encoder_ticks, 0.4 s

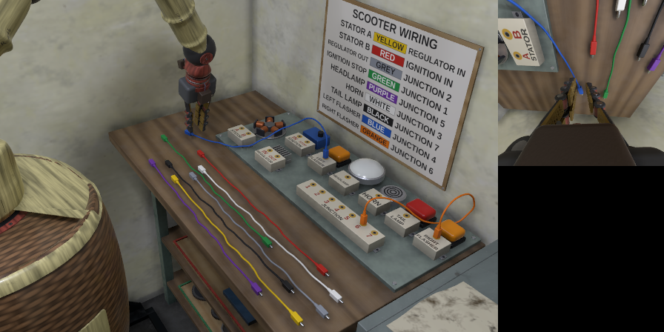R joints 72 55 18 73 37 25 84, 325 -682 66, 30 -14 -94, 16 98 -9, 21. Torso joints 386. Base. Camera -707 132 806, 58 -59 -56, -71 -71 0
2867,2669,2257,2883,2463,2327,3005,21,386,0,0,2048

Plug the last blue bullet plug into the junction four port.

2864,2704,2243,2841,2447,2364,2974,21,386,0,0,2048
